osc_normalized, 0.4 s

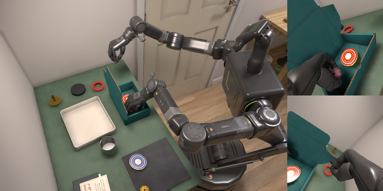R 694 -213 1012, 18 19 -97, 90 36 23, 0, tips 14 39 123, 21 48 125, 4 50 125, -12 51 122, -28 53 109. L 599 -13 850, 0 0 -100, -100 8 0, 37, tips 14 -20 125, 21 -71 126, 3 -72 126, -13 -66 121, -28 -68 109. Base. Camera 607 674 1817, -5 -62 -78, -100 5 2

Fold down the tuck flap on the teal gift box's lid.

[-0.047, 0.339, 0.264, 0.001, 0.007, -0.001, 1.00, 0.000, 0.000, 0.000, 0.000, 0.000, 0.000, 0.000, 0.000, 0.000, 0.000, 0.000, 0.000, 0.000, 0.000, 0.000, -0.042, 0.039, 0.373, -0.099, -0.148, -0.025, -0.16, 0.003, 0.046, 0.000, 0.000, -0.056, 0.000, 0.000, -0.049, 0.000, 0.000, -0.085, 0.000, 0.003, -0.078, 0.000, 0.000, 0.000, 0.000]
